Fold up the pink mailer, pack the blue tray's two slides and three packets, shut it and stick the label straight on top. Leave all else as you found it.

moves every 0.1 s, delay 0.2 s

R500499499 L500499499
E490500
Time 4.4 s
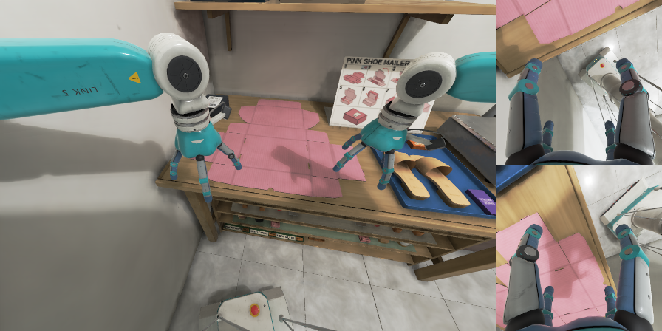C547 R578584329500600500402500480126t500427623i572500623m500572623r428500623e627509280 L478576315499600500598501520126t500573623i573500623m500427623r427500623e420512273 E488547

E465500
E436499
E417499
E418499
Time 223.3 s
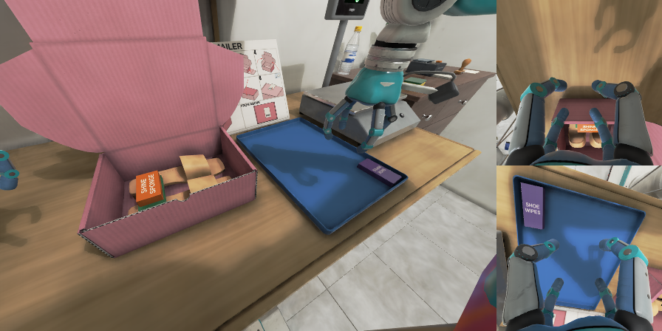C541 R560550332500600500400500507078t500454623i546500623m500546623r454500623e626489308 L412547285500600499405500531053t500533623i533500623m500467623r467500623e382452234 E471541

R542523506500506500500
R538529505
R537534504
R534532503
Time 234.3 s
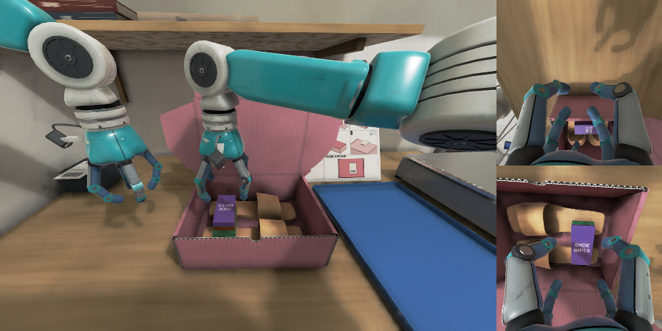C529 R491552327500600504423498564093t500446623i553500623m500553623r447500623e556507296 L447552318501600500428500569045t500530622i527500622m500472622r473500622e397456286 E497529

R520452495510480498500t500493500m500508500e529460515 L510501500501500499500
R520453495509481498500t500497500e527455513 L510501501501500499500t500501500
R516452498508487498500e521455509 L511501500501500498500
R511451501507494500500t500499500e515458505 L511501500502500498500i501500500
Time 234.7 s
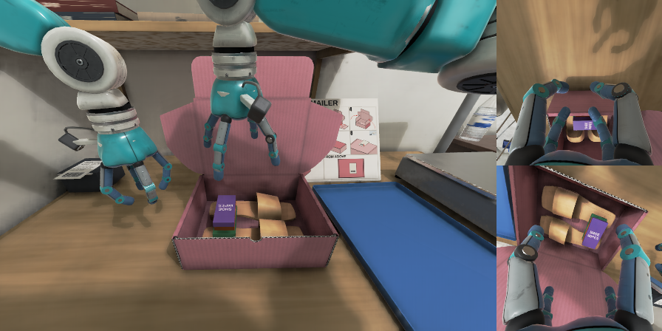C529 R499532326501598519408493538126t500429623i573500623m500573623r427500623e567494302 L452553319503600502428501569047t500530623i529500623m500471623r470500623e399457287 E497529

R505451504505506502500e507460502 L510500500
R500450508503516505500e499460501 L510500501501500499500
R497450510501520506500e494460499 L510501501501500499500
R496452511501521506500e494460496 L510501501501500499500
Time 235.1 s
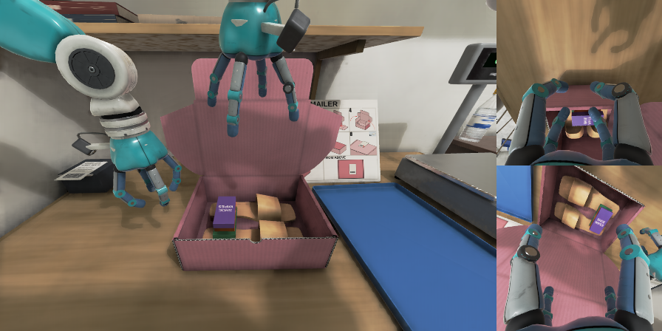C529 R503512327499596528408489537126t500427623i573500623m500573623r427500623e574476305 L457555320505600504428501569047t500530623i530500623m500470623r470500623e402459289 E497529

R496456512502519506500 L511500501502500498500
R498466513502517505500 L510501499
R498478513501510503500 L510500501501500499500
R499491512 L511501501501500499500
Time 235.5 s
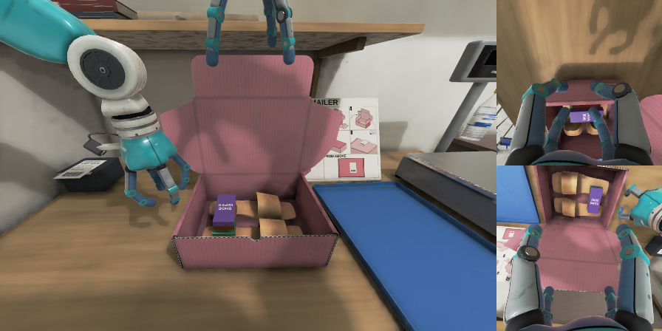C529 R501491333499595530424480561126t500427623i573500623m500573623r427500623e571459303 L461555320507600506428501569047t500530623i530500623m500470623r470500623e404459290 E497529

R499498512 L511501500501500498500
R499501513501500500500 L510500500502500498500
R499502513 L510500501
R500502512 L510500501501501499500
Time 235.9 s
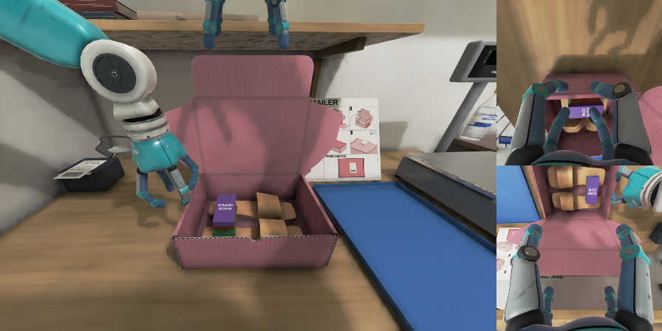C529 R501488339499595530428479566126t500427623i573500623m500573623r427500623e568456303 L466556321509599507428502569047t500530623i530500623m500470623r470500623e407461291 E497529

R501501508 L506500500
hold
hold
hold
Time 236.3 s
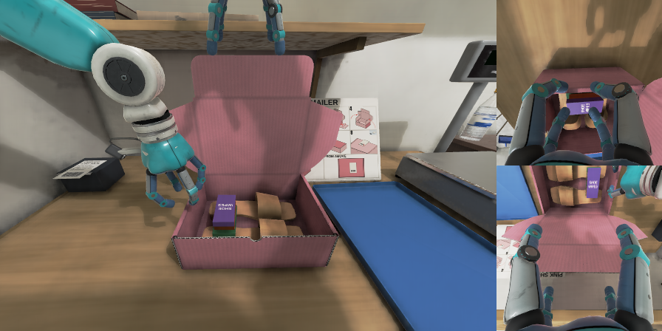C529 R501489343499595530428478566126t500427623i573500623m500573623r427500623e567457303 L469556322510599509428502570047t500530623i530500623m500470623r470500623e409462292 E497529

hold
Rt500495498i506500498m500506498r495500498
Rt500483491i517500491m500517491r483500491
Rt500474482i526500482m500526482r473500482
Rt500475478i526500478m500526478r474500478
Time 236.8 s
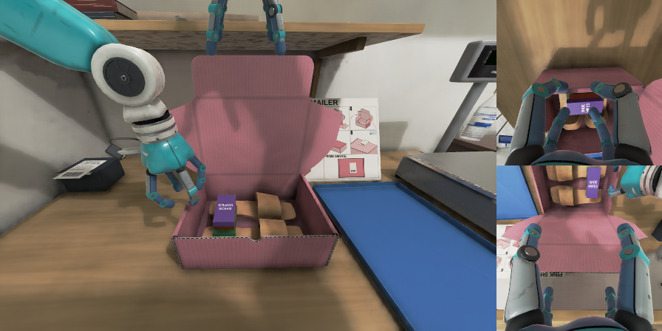C529 R501489343499595531428478566126t500424622i576500622m500576622r425500622e567457303 L469556322510599508428502570047t500530623i530500623m500470623r470500623e409462292 E497529

Rt500484484
Rt500492491r491500490
Rt500496496
hold
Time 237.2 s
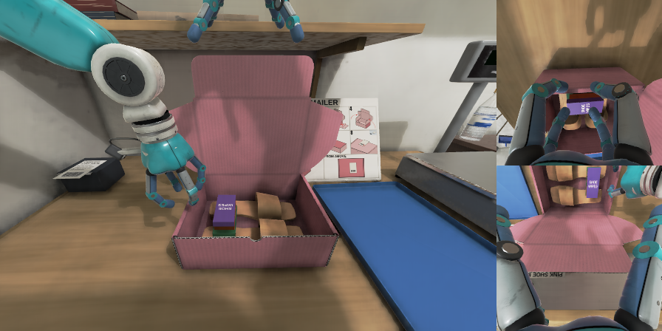C529 R501489343499595531428478566126t500400604i603500602m500603602r400500604e567457303 L469556322510599508428502570047t500530623i530500623m500470623r470500623e409462292 E497529

Rt500497496
R500502500 L501501499t500499500i498500500m500501500r502500500
R500510503 L501506499t500489497i484500495m500515495r516500495e505502502
R500518505 L500510499t500497500i497500500m500502500r503500500
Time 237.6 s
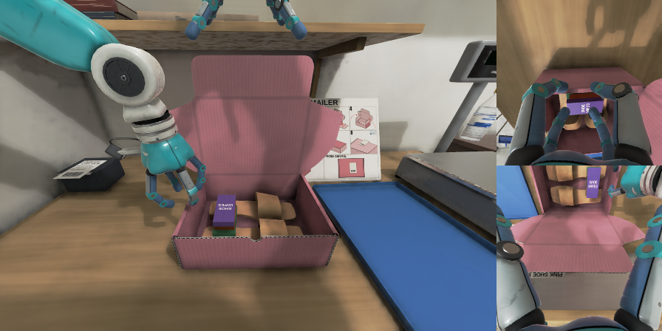C529 R501489343499595531428478566126t500396600i604500600m500604600r397500601e567457303 L469556322510599509428502570047t500530623i530500623m500470623r470500623e409462292 E497529

R500521506 L501512499t500488496i483500494m500517494r517500494
R500520507 L500513499t500502501i505500502m500496502r495500502
R500519508 L500512499i505500502
R500518509 L501512498
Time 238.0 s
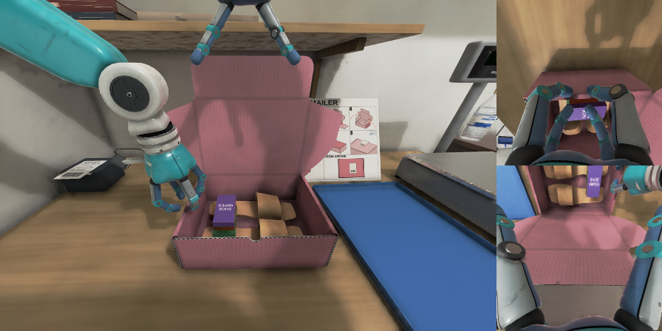C529 R501498346499595531428478566126t500397601i604500600m500604600r396500601e567461303 L469562321510599508429502570027t500521621i519500620m500481620r481500620e411464293 E497529

R500518510 L501512498500499500500t500503501
R500515508 L500509499
R500508504 L500505499
hold
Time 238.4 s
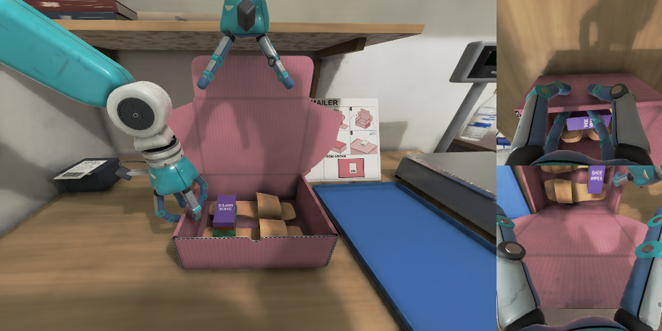C529 R501506351499595531428478566126t500397601i604500600m500604600r396500601e566466304 L469567321510599508428502569039t500526623i526500623m500474623r474500623e412468294 E497529

hold
Lt500496500i495500500m500504500r505500500
hold
Lt500496500i495500500r505500500
Lt500496500i495500500m500504500r505500500
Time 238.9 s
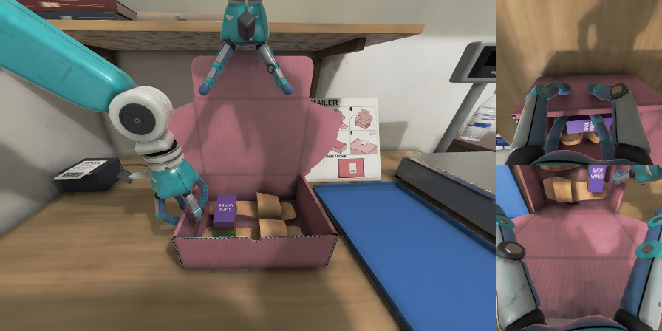C529 R501508351499595531428478566126t500397601i604500600m500604600r396500600e566467304 L469568321510599508428502569038t500526623i526500623m500474623r474500623e412470294 E497529

Lt500496500i495500500m500504500r505500500
Lt500496500i495500500m500504500r505500500
Lt500496500i495500500m500504500r505500500
Lt500496500i495500500m500504500r505500500
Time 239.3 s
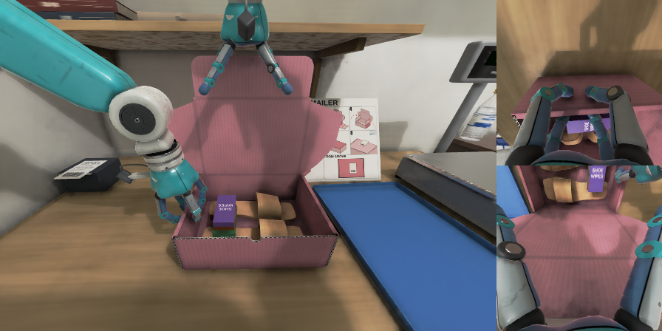C529 R501508351499595531428478566126t500397601i604500600m500604600r396500600e566467304 L469568321510599508428502569028t500520623i519500623m500479623r480500623e412470294 E497529

Lt500496500i495500500m500504500r505500500
Lt500496500i499500499m500504500r506500499
Lt500496500m500504500r501500499
Lt500501500i500500499m500505500r500500499
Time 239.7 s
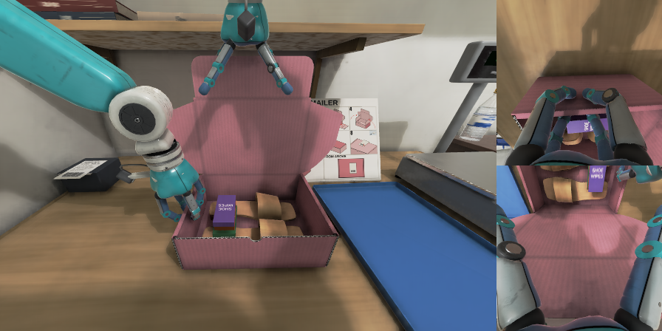C529 R501508351499595531428478566126t500397601i604500600m500604600r396500600e566467304 L469568321510599508428502569018t500515623i515500624m500484623r485500624e412470294 E497529

Lt500490494i483500491m500514492r517500491
Lt500477485i467500477m500530477r534500476
Lt500468474i458500459m500539460r542500458
Li458500458r541500458
Lm500538462
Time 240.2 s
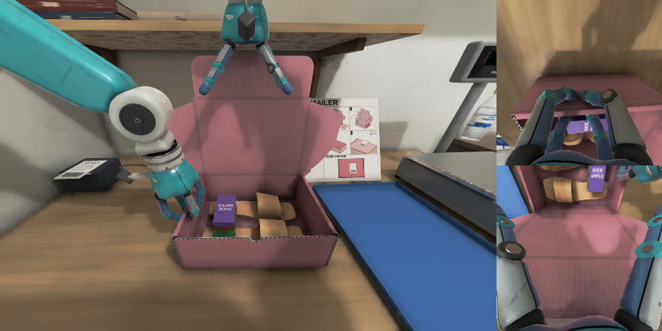C529 R501508351499595531428478566126t500397601i604500600m500604600r396500600e566467304 L469568321510599508428502569010t500511622i513500622m500488622r488500622e412470294 E497529

Lr540500459
Lt500472477
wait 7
L500497500
L500496500
hold
hold
hold
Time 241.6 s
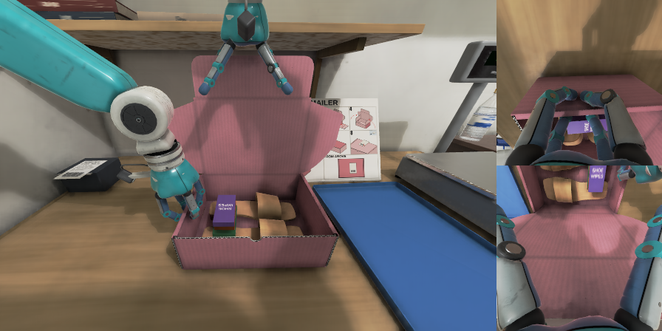C529 R501508351499595531428478566126t500397601i604500600m500604600r396500600e566467304 L469568321510599508428501569010t500511621i513500622m500488622r489500622e413470294 E497529

L500499499
L500501499
L500504499
L500506499
L500507499i459500459m501538461
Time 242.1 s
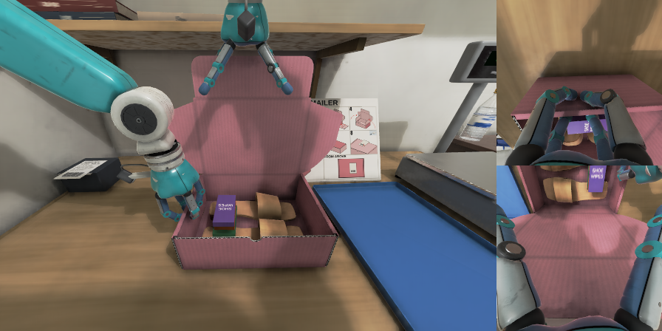C529 R501508351499595531428478566126t500397601i604500600m500604600r396500600e566467304 L469568321510599508428501569010t500511621i513500622m500488622r489500622e413470294 E497529

hold
hold
R500504489 L500508499
R501510477 L500509499
R501512472 L500510499
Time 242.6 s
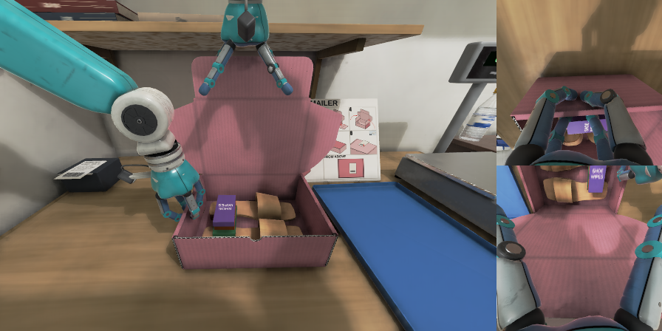C529 R501508351499595531428478566126t500397601i604500600m500604600r396500600e566467304 L469569322510599508428501570010t500511621i513500622m500488622r489500622e412470295 E497529

R501513472e509504501
R501513473m500502498
R501513474r498500498
R501512480m500502497
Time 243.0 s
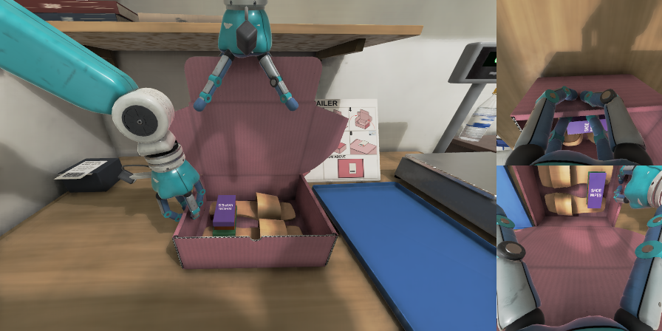C529 R501513339499595532428477566126t500397601i604500600m500604600r396500600e571470305 L469569322510599509428501570010t500511621i513500622m500488622r489500622e413470295 E497529

R501509487m500503496r498500497
R501507490r497500496
R501507491m500503496r497500496
R501509494
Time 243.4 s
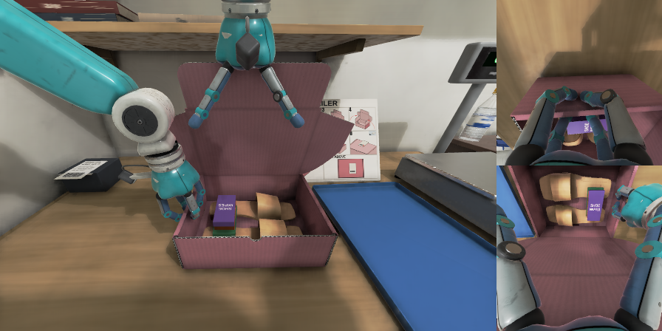C529 R501517331499595531428478566126t500397601i604500600m500604600r396500600e573472305 L469569322510599509428501570010t500511621i513500622m500488622r489500622e413470295 E497529

R500509497m500503496
R499508499m500503496r497500496
R500509501501499500500
R500511502502499499500m500503495r497500495
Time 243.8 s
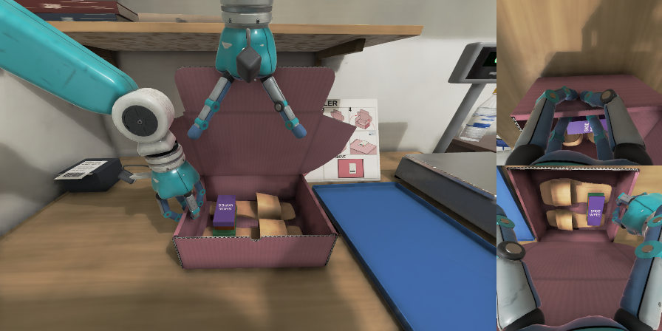C529 R501519328499595531428477566126t500397601i604500600m500604600r396500600e574474305 L469569322510599509428501570010t500511621i513500622m500488622r489500622e413470295 E497529

R500513503501500499500 L500511499
R500512503500501499500r498500498
Rm500503495
Rr498500497
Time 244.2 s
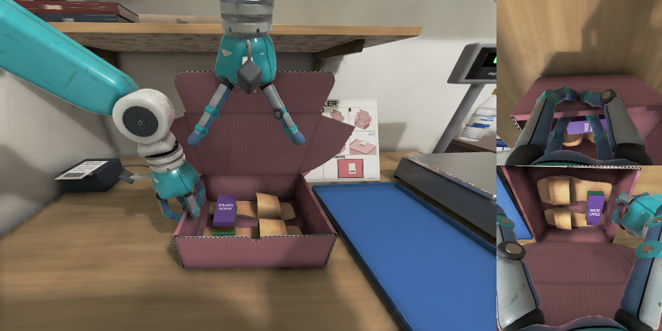C528 R501521328498594535428474564126t500397601i604500600m500605599r395500599e574475306 L469569322510599509428501570010t500511621i513500622m500488622r489500622e413471295 E497529

Rr497500496
R501509505500500498500r497500496
R501515511510500499500
R501521517522500499500m500504495
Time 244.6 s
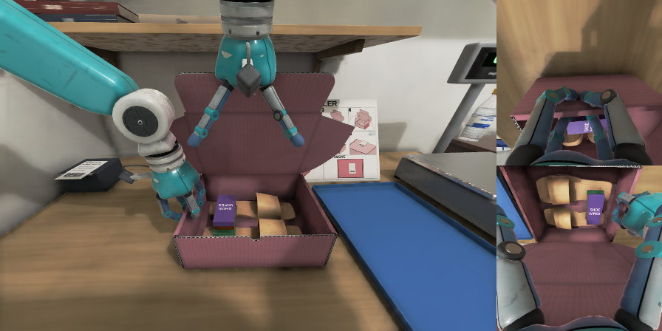C529 R501521328498593536428474564126t500397601i604500600m500605599r396500600e574475306 L469569322510599509428501570010t500511621i513500622m500488622r489500622e413471295 E497529

R501525520528501499500r497500496
R500522521531501500500m500504494
R500517520532500500500r497500495
R500513519531500500500m500505493
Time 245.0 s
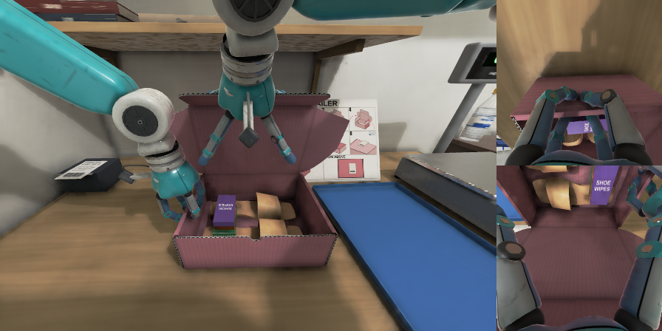C529 R501527334498576565428454552126t500397601i604500600m500604600r396500600e574478305 L469569322510599509428501570010t500511621i513500622m500488622r489500622e413470295 E497529

R499508513520500500500e491508499
Rr497500495
hold
hold
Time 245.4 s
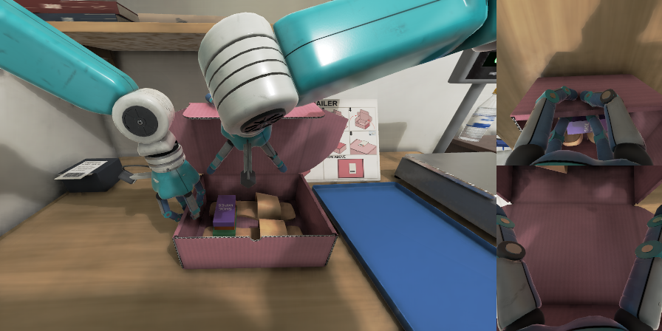C529 R501531340498549587428438533126t500397601i604500600m500605599r395500599e571484305 L469569322510599509428501570010t500511621i513500622m500488622r489500622e413471295 E497529

R500504511512500500500
R500506519522500500500m500505493
R500506518522500500500
R500504514518500500500
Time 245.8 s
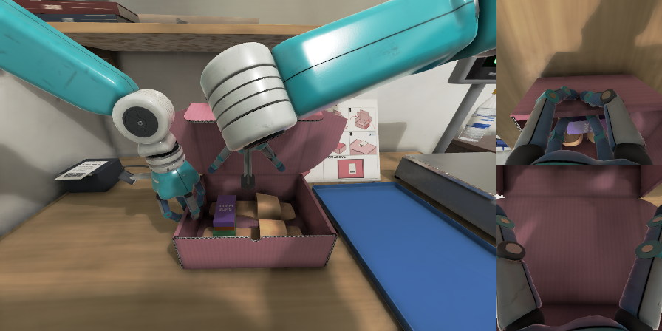C529 R501532343497538592429435525126t500397601i604500600m500605599r395500599e570485305 L469569322510599509428501570010t500511621i513500622m500488622r489500622e413471295 E497529

R500503513516500500500r496500495e488508498
R500503513515500500500m500505492
R500502509510500500500m500505492r496500494
Rm500505492
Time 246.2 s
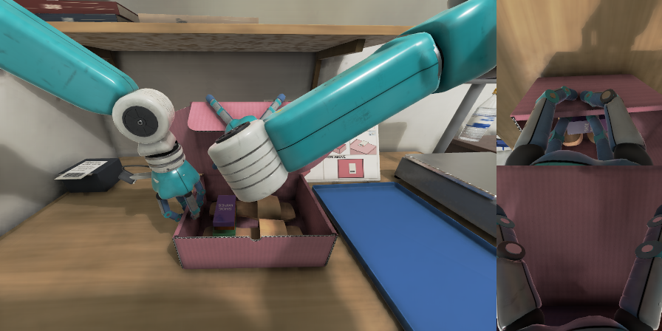C529 R501532348497513599429430507126t500397601i604500600m500605599r396500600e566489304 L469569322510599509428501570010t500511621i513500622m500488622r489500622e413470295 E497529

Rm500505492r495500493
R500502502m500505492
R500501501498501500500m500505492 Lt500477483i465500472m500532473r534500471
R500499493489501499500m500505492 L500510499t500492496i486500493m500513493r514500493
R501495484479500499500m500505492 L500509499t500501500i501500500m500499500r499500500
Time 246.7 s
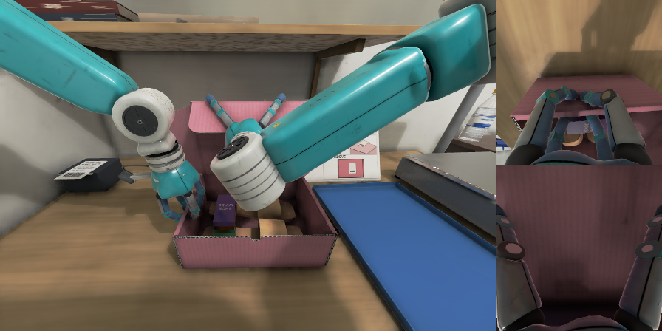C529 R501532349497508600429429503126t500397601i604500600m500605599r395500599e564490303 L469569322510599509428501570010t500511621i513500622m500488622r488500622e413470295 E497529

R501492479474500499500m500505492 L500507499t500502500i502500500m500498500r498500500
R500490479474500499500m500505492r496500493e512482503 L500506499t500503500i504500500m500497500r497500500
R500485480474500499500m500505492e511479503 L500503499t500503500i504500500m500497500r497500500
R500479480474500499500m500505492r497500496 L500498499t500512501i512500501m500488501r487500500
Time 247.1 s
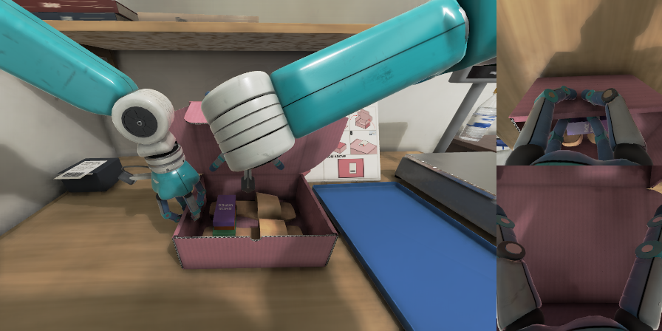C529 R501530342498537593429435525126t500397601i604500600m500605599r395500599e568486304 L469570322510599509428501569015t500514622i515500622m500486622r486500623e413471294 E497529

R501477480474500499500m500505491r499500498 L500496499t500514501i512500501m500486501r485500500
R500475481474500499500m500502497r499500499 L500494500t500510501i508500501m500491501r490500500
R500464481472500499500m500501499 L499489499t500503500r496500500
R501454482471501499500 L499483499t500499500
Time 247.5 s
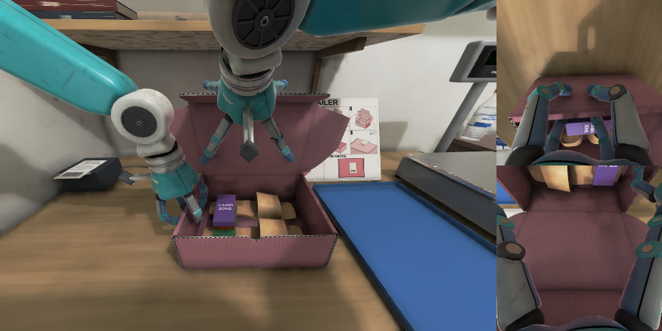C529 R501523333498570572428450547126t500397601i604500600m500605599r396500600e573478305 L469569321510599508428502569038t500526623i525500623m500475623r475500623e412471294 E497529

R505459485479500500500m500501499 L500480499
R509471489489500500500 L500481499
R512477493494500500500e510485498 L500480499e498485498
R511479494496500500500e511480497 L500481499
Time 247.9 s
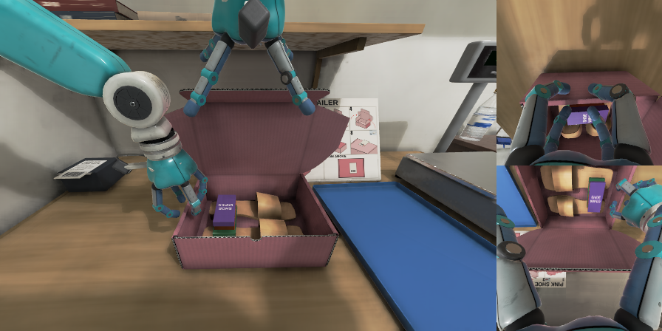C529 R503507325499590544427469561126t500397601i604500600m500604601r396500600e575469305 L469562322510599509428502569040t500526623i527500623m500473623r473500623e411467294 E497529

R507486495 L500487499
R503495497
hold
hold
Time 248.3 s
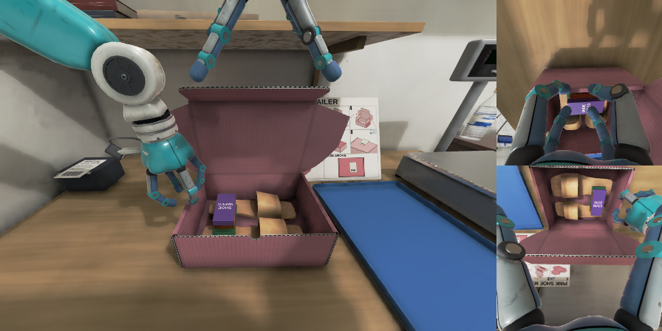C529 R506499323499592539427472563126t500397601i604500600m500604600r396500600e578462304 L469556321510599509428502569040t500526623i527500623m500473623r473500623e410461293 E497529

hold
hold
L500500499
hold
L500500499
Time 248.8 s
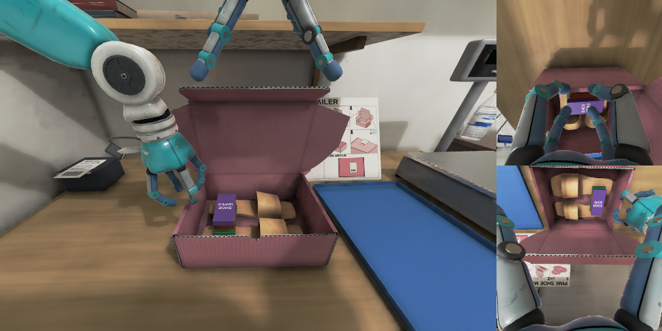C529 R506500323499592539428472563126t500397601i604500600m500604600r396500600e579462304 L469556321510599508428502569040t500526623i527500623m500473623r473500623e410461292 E497529

hold
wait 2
Rt500500499i500500501m500500501r500500501
Rt500506507i493500508m500493508r507500508
Rt500517515i482500516m500482516r518500516
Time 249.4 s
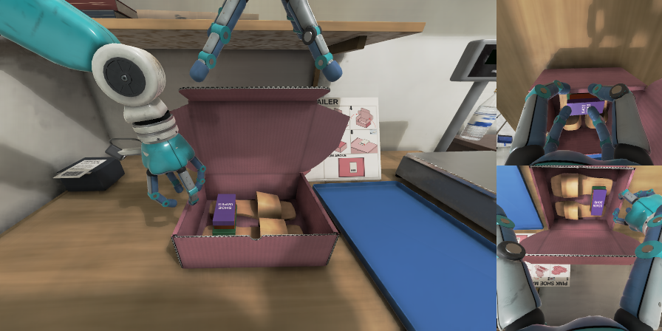C529 R506500323499592539428472563126t500397601i604500600m500604600r396500600e578462303 L469556321510599508428502569040t500526623i527500623m500473623r473500623e410461293 E497529

Rt500524518i474500519m500474519r526500519
Rt500524515i475500516m500475516r525500516
hold
hold
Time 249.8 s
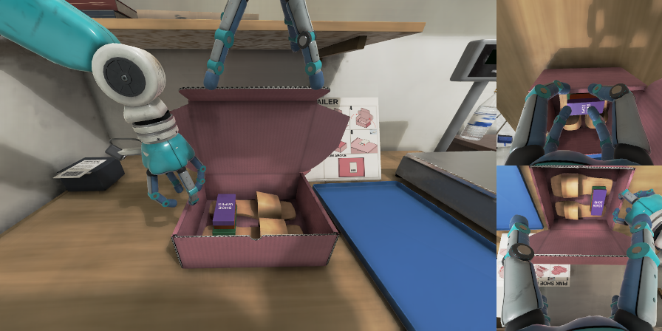C529 R506500323499592539428472563126t500417618i585500617m500585617r415500617e578462304 L469556321510599508428502569040t500526623i527500623m500473623r473500623e410461293 E497529

hold
hold
R518497503499487499500 L492482501502501497500
R536495508499473498500 L483466503503501495500
R545494509499468498500 L480460504503501494500e468478482
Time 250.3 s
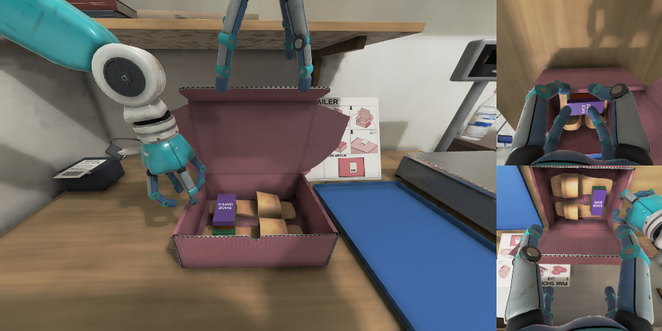C529 R506500323499592539428472563126t500428624i573500623m500573623r427500623e578462304 L469556321510599508428502569040t500526623i527500623m500473623r473500623e410461293 E497529

R545494509499468498500 L480461504502502494500e469479480
R543495510499468498500 L479461505502502494500
R542496510499468498500 L479462504502501494500
R542495510499468498500 L481461505502501493500
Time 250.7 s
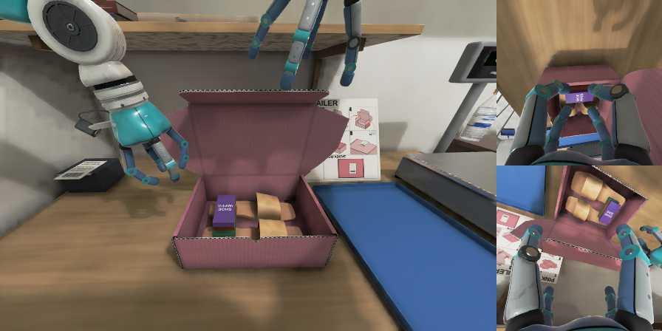C529 R523499328485593535407475527126t500428624i573500623m500573623r427500623e601465299 L461542323519597512430505571040t500526623i527500623m500473623r473500623e397454285 E497529

R541496510500468497500 L482463506502501494500t500505500i505500500m500495500r496500500
R536501512502467497500 L484466510502501495500
R531506514503467498500 L488468514502501495500t500505500e490493488
R525512516505468499500 L493473520501501496500
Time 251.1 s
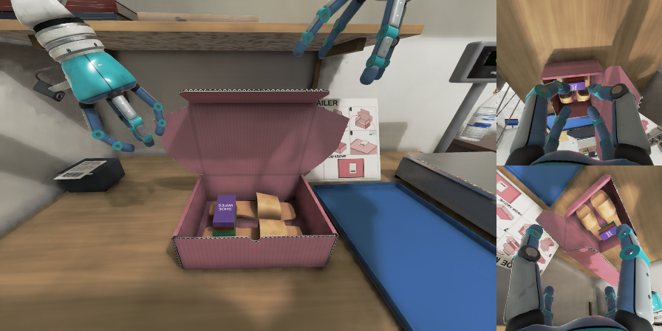C529 R541498332474594524404478481126t500428624i573500623m500573623r427500623e618467290 L453526326528595515431509572041t500527623i527500623m500473623r472500623e385449276 E497529

R519517517507470500500t500504500i496500500m500496500r504500500 L498476527501501498500
R513523522506477500500t500511500i488500500m500488500r512500500 L504482533
R509526525504485499500i488500500m500488500 L508486535
R504517517502493499500t500509499i489500499m500489499r511500499 L507493522
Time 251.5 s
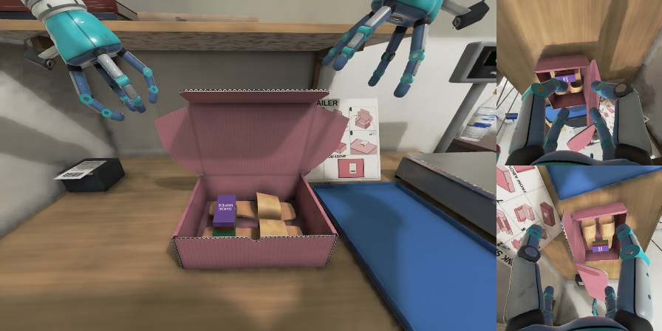C529 R552503339466593516423483439126t500429624i572500623m500572623r428500623e624473285 L450514335534593516433511573050t500532623i531500623m500469623r469500623e384448274 E497529

R501505505501498500500t500506499i489500499m500489499r511500499 L502497507
Rt500506500i489500500m500489500r511500500
Rt500506500i488500500m500488500r512500500
Rt500506500i487500500m500487500r513500500 L501499499
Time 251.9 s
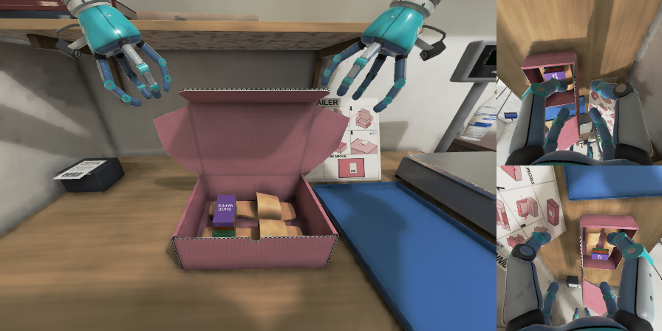C529 R555511346465592514432485428102t500441623i557500623m500557623r443500623e622477286 L452511344534593516433511574050t500532623i531500623m500468623r469500623e390449279 E497529

Rt500507500i488500500m500488500r512500500
R500498499t500508500i488500500m500488500r512500500
Rt500509500i489500500m500489500r511500500
Rt500509500i495500500m500495500r505500500
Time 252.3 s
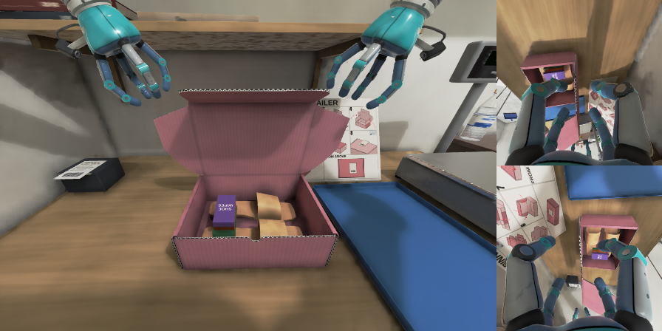C529 R555511346465592515432486428080t500449623i542500623m500543623r457500623e622477287 L452511344534593516433511574050t500532623i531500623m500468623r469500623e390449279 E497529

Rt500511500i496500500m500496500r505500500
Rt500509500i499500500m500499500r501500500
Rt500509498i483500496m500483496r517500496
Rt500503500i499500500m500499500r501500500
